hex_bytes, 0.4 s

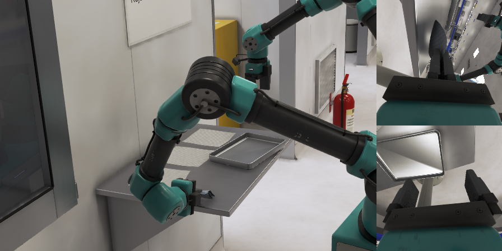R 220 573 2029, 0 100 0, 57 0 82, 94. L -22 729 1524, 42 27 86, 12 -96 24, 4. Camera 773, -2 32 95, 100 5 0

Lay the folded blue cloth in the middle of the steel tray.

7FF800800800800800000822B5CA55A0676083EFFF
